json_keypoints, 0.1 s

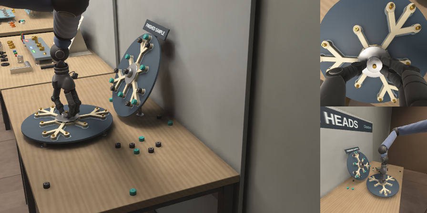R 540 -411 80, 0 0 -100, 1 -100 0, 34, tips 0 -29 176, 15 28 178, -15 28 178. Base. Camera -595 -1781 822, 73 56 -39, 60 -80 -2
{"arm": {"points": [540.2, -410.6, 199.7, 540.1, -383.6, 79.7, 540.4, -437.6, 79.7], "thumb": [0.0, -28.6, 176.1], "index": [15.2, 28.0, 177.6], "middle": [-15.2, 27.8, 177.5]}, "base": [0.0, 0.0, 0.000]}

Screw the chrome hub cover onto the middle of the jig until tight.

{"arm": {"points": [541.0, -411.3, 198.2, 549.3, -393.6, 78.2, 532.6, -428.9, 78.2], "thumb": [0.0, -9.7, 169.8], "index": [15.2, 14.4, 173.8], "middle": [-15.2, 13.8, 173.8]}}
